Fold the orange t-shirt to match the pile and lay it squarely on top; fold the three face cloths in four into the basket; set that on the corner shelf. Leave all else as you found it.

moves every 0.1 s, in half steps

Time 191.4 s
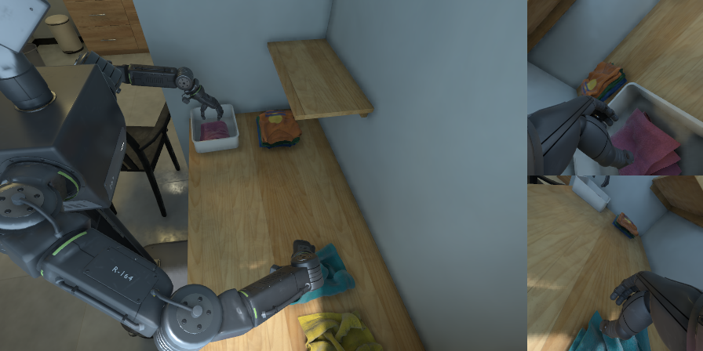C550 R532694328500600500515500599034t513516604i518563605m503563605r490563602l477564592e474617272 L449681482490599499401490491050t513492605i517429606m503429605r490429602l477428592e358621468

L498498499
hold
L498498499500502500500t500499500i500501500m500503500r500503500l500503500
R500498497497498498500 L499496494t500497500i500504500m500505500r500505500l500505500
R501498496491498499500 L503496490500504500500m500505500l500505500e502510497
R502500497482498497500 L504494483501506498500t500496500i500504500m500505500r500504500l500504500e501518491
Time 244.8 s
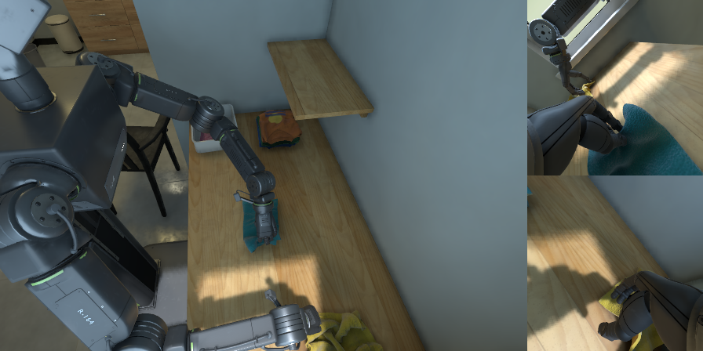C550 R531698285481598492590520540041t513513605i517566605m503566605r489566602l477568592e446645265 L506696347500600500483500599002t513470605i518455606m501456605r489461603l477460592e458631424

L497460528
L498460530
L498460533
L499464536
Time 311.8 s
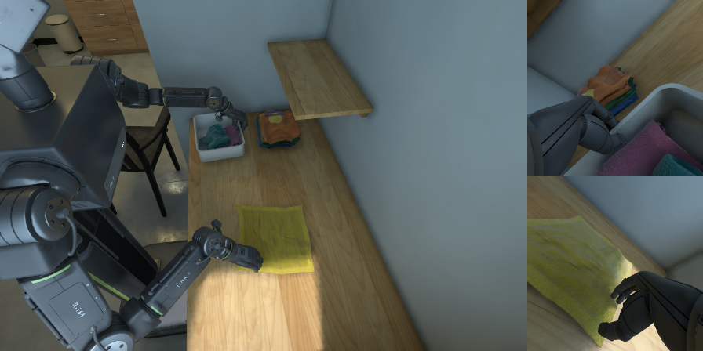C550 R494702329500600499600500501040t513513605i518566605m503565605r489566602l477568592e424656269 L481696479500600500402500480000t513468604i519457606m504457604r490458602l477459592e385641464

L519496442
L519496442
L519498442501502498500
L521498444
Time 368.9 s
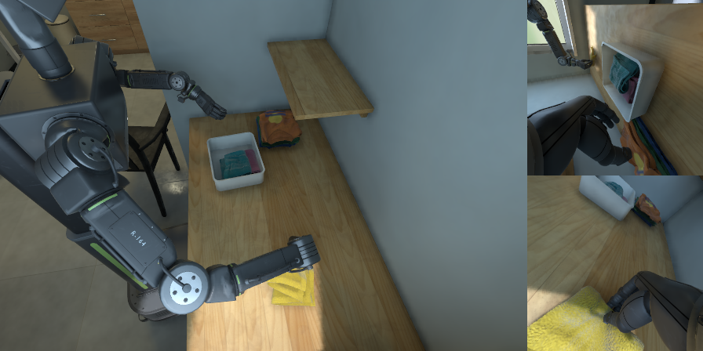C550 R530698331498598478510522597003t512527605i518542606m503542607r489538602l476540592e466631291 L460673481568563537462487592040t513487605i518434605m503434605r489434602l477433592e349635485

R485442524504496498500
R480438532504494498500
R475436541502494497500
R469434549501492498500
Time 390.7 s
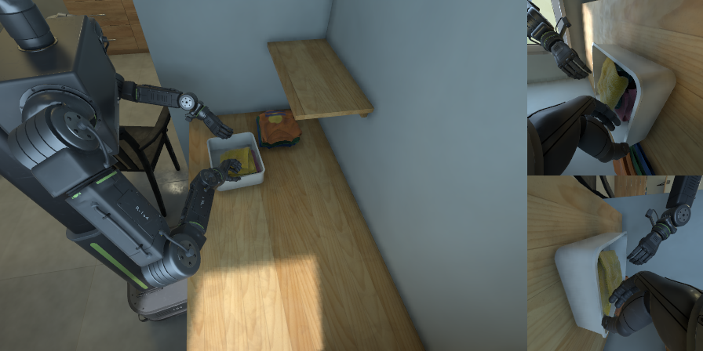C550 R482688407570567525470496595022t513522604i518556605m503557605r490557602l477559592e457633304 L467688466567566534463489592027t512480605i518441605m504440605r489439602l477438592e359636472

hold
hold
hold
R499498502
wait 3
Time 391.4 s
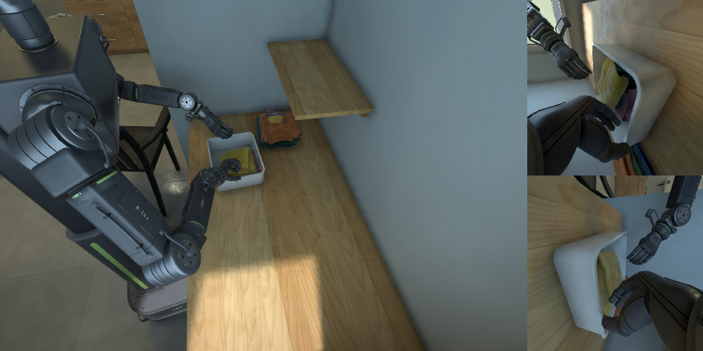C550 R482688407570567525470496595022t513522604i518556605m503557605r490557602l477559592e457634304 L467688466567566535463489592027t512480605i518441605m504440605r489439602l477438592e359636472

R501506498 L501504498
R503514500 L501512498e505508489
R504522501 L504522498e511510488
R504528501 L506528499
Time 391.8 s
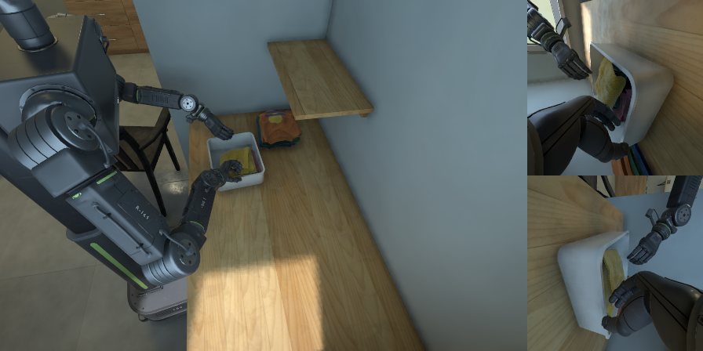C550 R483690407570567525470496595022t513522604i518556605m503557605r490557602l477559592e456634305 L468691466567566534463489592027t512480605i518441605m504440605r489439602l477438592e360637471

R507530500 L508530499
R506530502 L507530500
R507526500 L506526499
R504522501 L503520500
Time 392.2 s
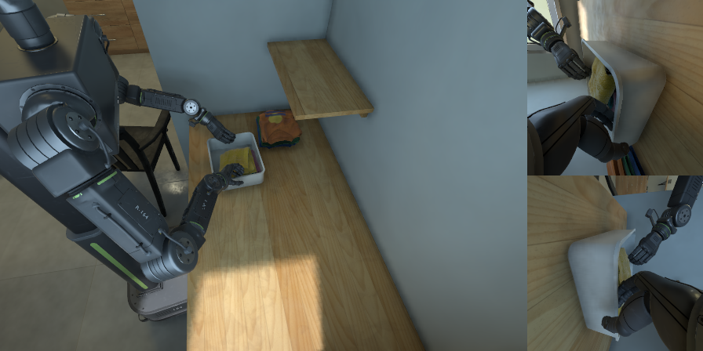C550 R484696408570567525470496595022t513522604i518556605m503557605r490557602l477559592e454636307 L469696466567566535463489592027t512480605i518441605m504440605r489439602l477438592e363639470

L501512498
hold
hold
R500500497
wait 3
L500498497
hold
hold
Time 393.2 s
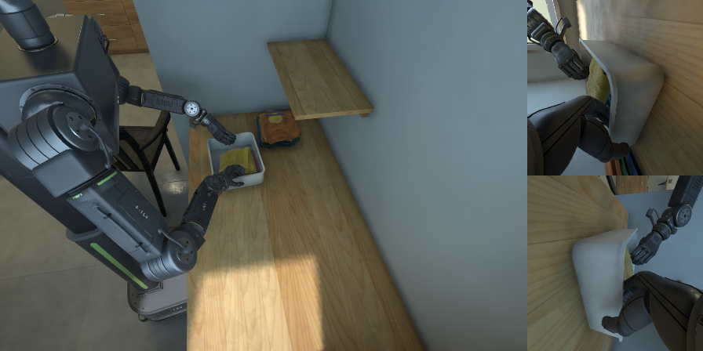C550 R484697408570567525470496595022t513522604i518556605m503557605r490557602l477559592e454637307 L469697466567566535463489592027t512480605i518441605m504440605r489439602l477438592e364639470

hold
Rt500503500i500497500m500498500r500497500l500497500 Lt500497500i500501500m500503500r500503500l500503500
Rt500505500i500495500m500496500r500495500l500495500 Lt500495500i500504500m500505500r500505500l500505500
R497498500i500495500r500495500l500494500 Lt500495500m500505500r500505500l500505500
Rt500505500i500495500m500496500r500495500l500494500 Lt500495500i500504500m500505500r500505500l500505500
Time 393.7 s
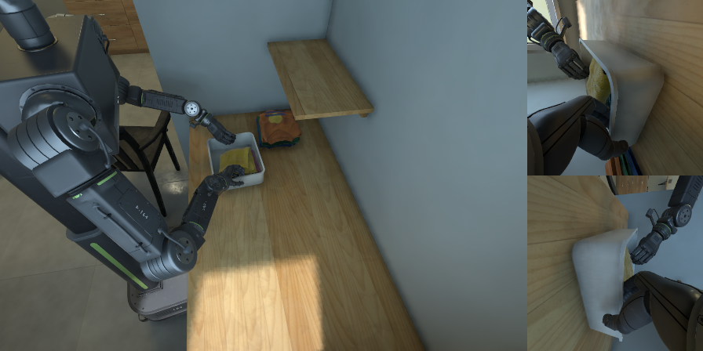C550 R484697408570567525470496595014t513526605i518552605m503554605r490552602l476554592e454637307 L469697466567566535463489592020t512476605i518444605m504444605r489444602l476442592e364639470

Rt500504500i500495500m500496500r500495500l500494500 Lt500495500i500504500m500505500r500505500l500505500
Rt500504500i500494500m500496500r500495500l501494500 Lt500496500i500504500m500505500r500505500l500505500
Rt500505500i500494500m500496501r500494500l501494500 Lt500495500i500504500m500505500r500505500l501505500
Rt500505500i500500499m500496500r500494500l500495500 Lt500495500i500504500m500505500r500505500l501505500
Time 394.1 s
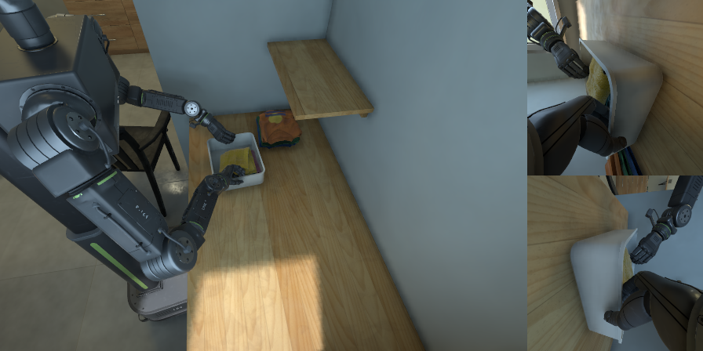C550 R484697408570567525470496595006t513530605i518547606m503550605r490547603l477548592e454637308 L469697466567566535463489592010t513472605i518448605m504450605r489449602l476448592e364639470

Rt500505500i500501499m500495500r500499499 Lt500495500i500504500m500501500r500505500l500505500
Rt500501500m500494500 Lt500495500i500504500m500500499r500501500l500505500
Rt500504499i500498500m500499500r500497499l500499500 Lt500495500i500504500l500505500
Rt501511495i499493498m500497497r500497499 Lt500498499i500501499m500502499r501502499l500502500
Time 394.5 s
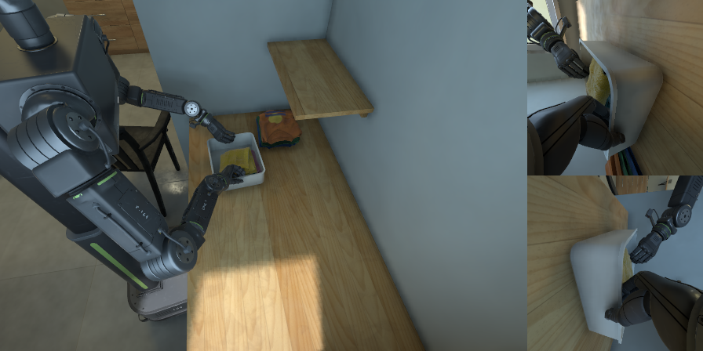C550 R484697408570567525470496595001t513533605i518547605m503546607r489546603l476543592e454637308 L469697466567566534463489592002t513465605i518452606m503451605r489452603l477455592e364639470

Rt502519491i499490496m501496496r500497499 Lt501492496i500504498m500504499
Rt503520490i499489495m501494496r501495498 L498500499t502485492i499508496m500506498r501503499
Rt502519492 Lt502481491i499510496m500506498r500503499
R500500500 Lt502482492
R499500502i500490496 Lr500504499
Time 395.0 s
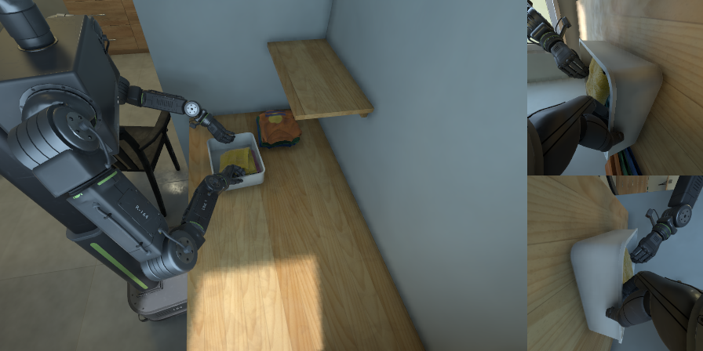C550 R484697408570567525470496595000t513535604i517546605m504546605r489546603l476543592e454637308 L469697466567566534464489592000t513464603i517453605m503452605r489452602l477455592e364639470

Lt502483492
hold
R499500502
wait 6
R498494499 L498494499
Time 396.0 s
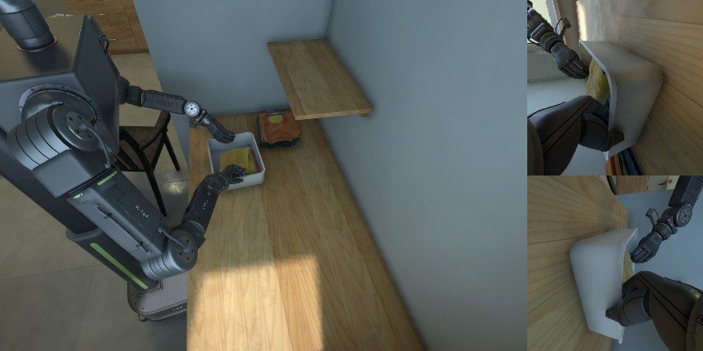C550 R484697408570567525470496595000t513535604i518545605m504546605r490545603l476543592e454637308 L469697466567566534464489592000t513464604i517453604m503453605r489453602l477455592e364639470

R498482499e502482501 L498480499e500484497
R498464499e502464501 L498462499e500466497
R498446499e503448500 L500444497e500452497
R497436498e504444498 L498436496e497446500
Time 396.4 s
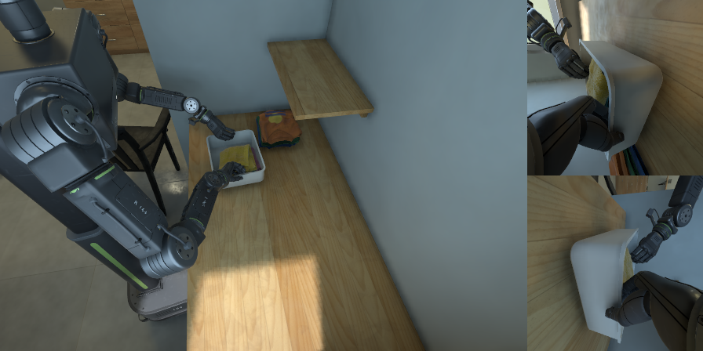C550 R484692408570567525470496595000t513535604i518545605m504546605r490545603l476543592e454632308 L469692466567566534464489592000t513464604i517453604m503453605r489453603l477455592e363634470

R498436499e504444498 L497438498i500508497m501506497r501504498e499446502
R497446500e499448502 L497448498e500448500
R497464500e494460505 L498466499e504456498
Re494478505
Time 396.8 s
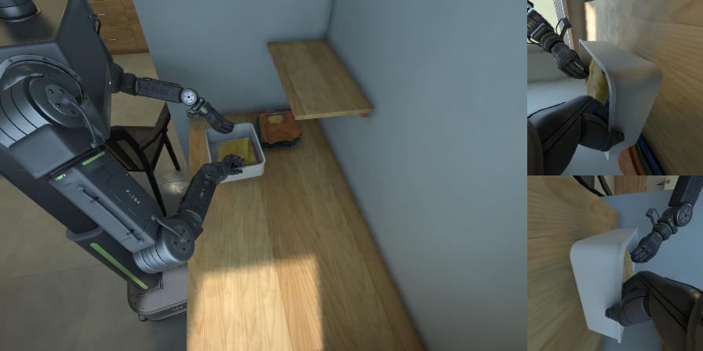C550 R484683408570567525470496595000t513535604i518545605m504546605r490545603l476543592e455623308 L469683466567566534464489592000t513464604i518453604m504453605r490454602l477455592e363625470

R498494499
hold
Rt503520491m500495498
hold
hold
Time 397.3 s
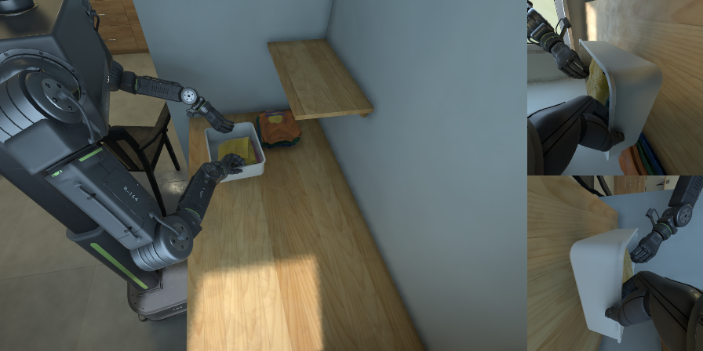C550 R484682408570567525470496595000t513535604i518545605m504546605r490545603l476543592e454622308 L469682466567566534464489592000t513464604i518453604m504453605r490454602l477455592e364624470

R498490499 L500490497
R500484500 L501484498
R503474500 L503474500
R503468500501500498500 L503468500501498498500
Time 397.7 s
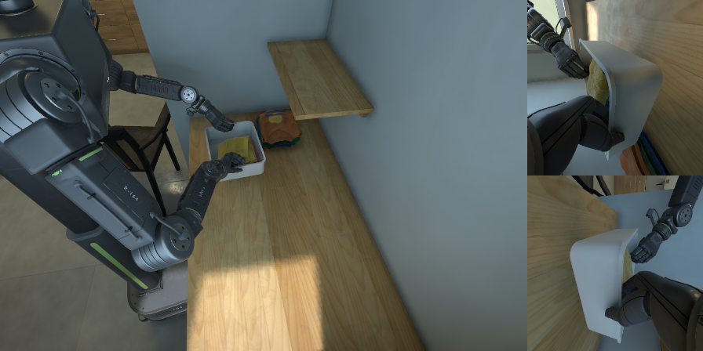C550 R485680408570567525470496595000t513535604i518545605m504546605r490545603l476543592e455621308 L470680466567566534464489592000t513464604i518453604m504453605r490454602l477455592e364624470

R504460501 L503460500
R504454501502502497500 L506454499501500498500
R507444500 L507444500500500497500i499507497
R507438500 L510438500501500496500
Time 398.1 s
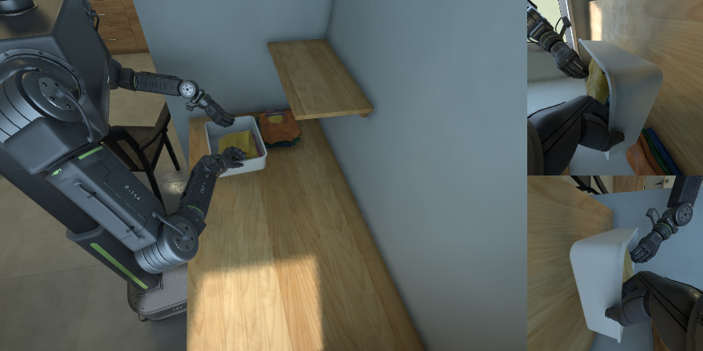C550 R486673409571566525470496595000t513535604i518545605m504546605r490545603l476543592e458618306 L471673466567565535463489592000t513464604i518453604m504453605r490454602l477455592e363623471

R509432501502500497500 L510432503
R510430503 L512428501501500496500e503496507
R510426503501500496500 L512426501501500496500e504496508
R510426503501500496500 L512426501501500496500e507496510
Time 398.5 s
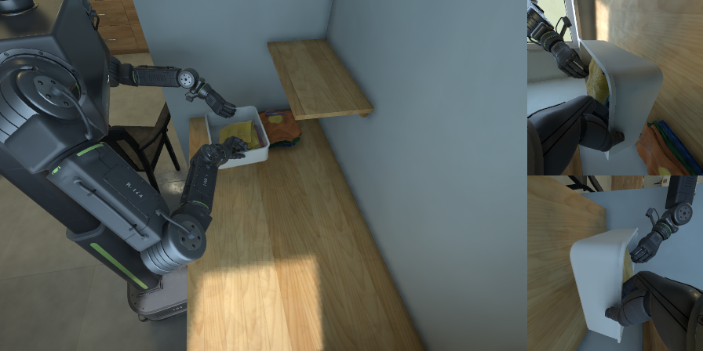C550 R488662409572565525470495595000t513535604i518545605m504546605r490545603l476543592e463613304 L473662467568564535463489592000t513464604i518453604m504453605r490453602l477455592e363622473

R510426503 L512426501501500496500e510494514
R510426503502502497500 L513426502501500496500e512494514
R510426503503502495500 L513426502501502496500e514494515
R510426503 L512426501501502496500
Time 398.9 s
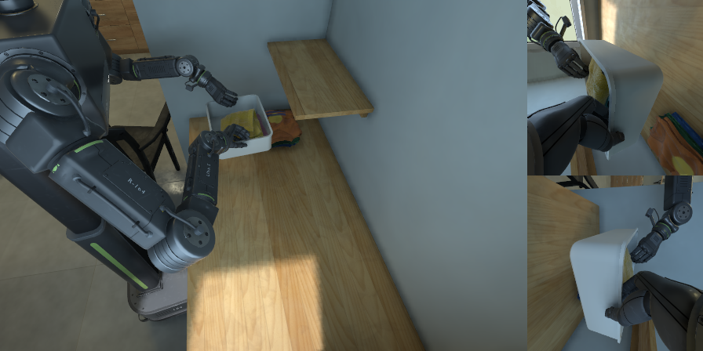C550 R490648410574563525471496596000t514535604i518545605m504546605r490545603l476543592e468608303 L476648468570562535463489592000t513464604i518453604m504453605r490453602l477455592e364621475

R510424503502500494500 L512426501502500494500
R510424503e532464503 L512426501502500494500
R510424503502500494500e531464505 L510426503502500494500
R510424503t501520491r500497499 L510424503
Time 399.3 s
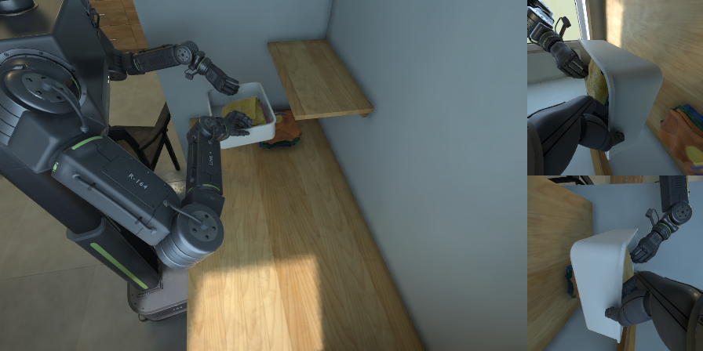C550 R492635410575560526471496595000t514535604i518545605m504546605r490545603l476543592e473602303 L478635468572560536463489592000t513464604i518453604m504453605r490453602l477455592e367619479

R509424501502502494500 L510424500501500496500
R509424501502502494500 L512424501502500494500
R510426503r501496498 L512426501500500493500t502483492i499506498e530492517
R512428504503500495500 L513428502500500493500e534490517
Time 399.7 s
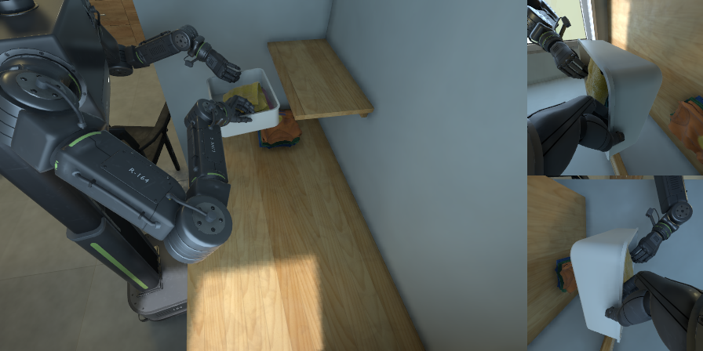C550 R495622411577558526471496596000t513535604i518545605m504546605r489545603l476543592e478597304 L480622469574557536463490592000t513464604i518453604m504453605r490453602l477455592e372617482

R515432503503500495500 L516432502e537490517
R517436504 L519436504501502496500e542488517
R519444504501502496500 L522444504501502496500
R521452505 L524452505
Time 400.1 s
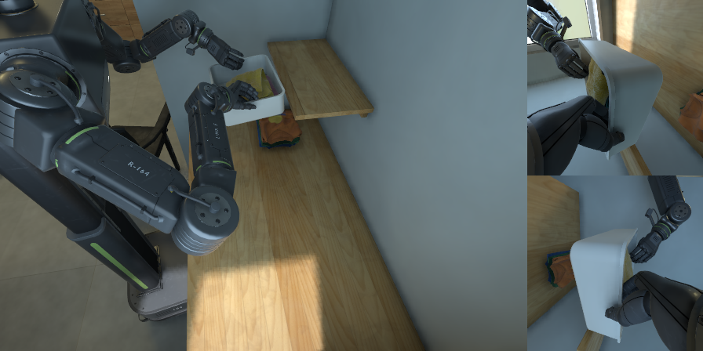C550 R498611412579556526471496596000t513535604i518545605m504546605r490545603l476543592e481591305 L484611470575555535464491593000t513464604i517453605m504453605r490453602l477455592e379615485

R521460505 L524460505
R521466505 L522466504501500498500
R517472504501502498500 L518474503t502483493i500506498m500506497
R512480504 L512478501
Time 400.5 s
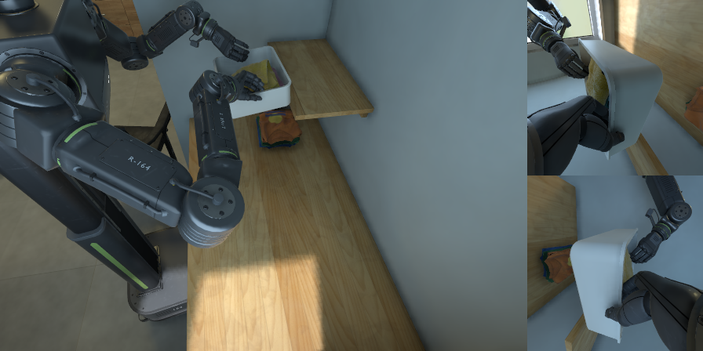C550 R502605413580555525472496596000t513535604i518545605m504546605r490545603l476543592e483587306 L489605471576554535464490593000t513464604i517453605m504453605r490454602l477455592e385613487

L506486499500500497500
hold
R497496498
hold
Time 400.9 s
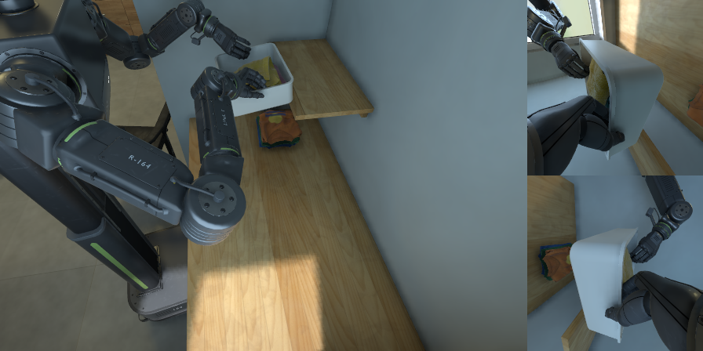C550 R503603413580555525472496596000t513535604i518545605m504546605r490545603l476543592e484587307 L490603471577554535464491593000t513465604i518454605m504453605r490454602l477455592e386613488

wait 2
Rm500494497r500497499
R500498500 L500498497
R504496501 L506496499500500500500
R510494503 L512494501
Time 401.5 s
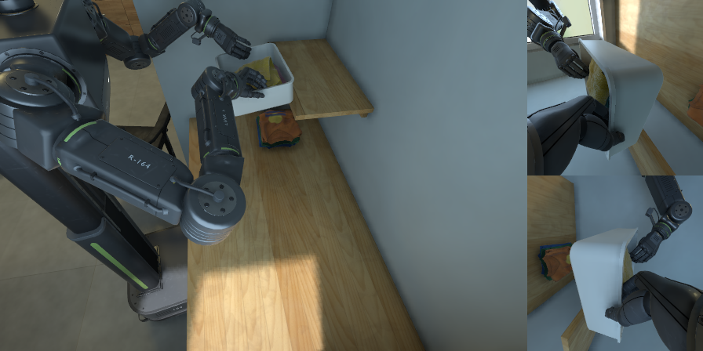C550 R503603413580555525472496596000t513535604i518545605m504546605r489545603l476543592e484587307 L490603471577554535464491593000t513465604i518454605m504453605r490454602l477455592e387613488

R518492503 L518492503
R524490505 L525490503500500500500
R530488507 L531488505
R536488508500500503500 L539486508499502502500
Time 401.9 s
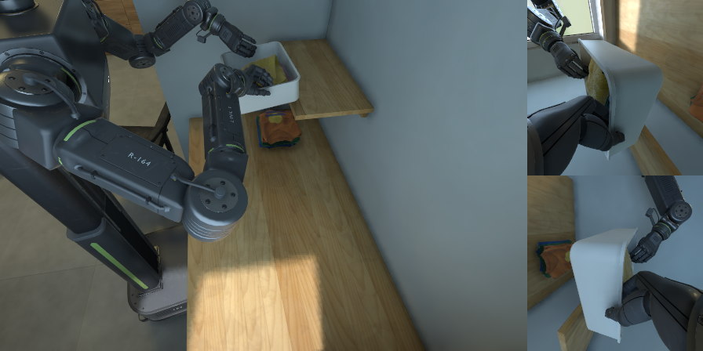C550 R508602415580555525472496596000t513535604i518545605m504546605r489546603l476543592e485585308 L495602473576554535464490593000t513465604i518453605m504453605r490454602l477455592e391612488

R542488510 L545486510
R546486511500502503500 L548488512499502502500
R550488513500502503500 L551488512500500503500e559490493
R551490514500502503500 L552490513500500503500
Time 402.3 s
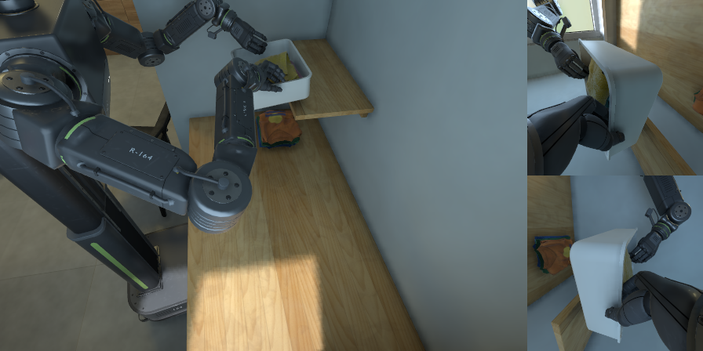C550 R517600417579557524473496596000t513535604i518545605m504546605r489546603l476543592e487582310 L504601475575556534465490593000t513465604i518453605m504453605r490454602l477455592e400610488

R551494514500502503500 L554492514500500503500
R551496514500502503500 L554494514499502502500
R550496516499502504500 L553496516499502504500
R550498516499502504500 L554498517
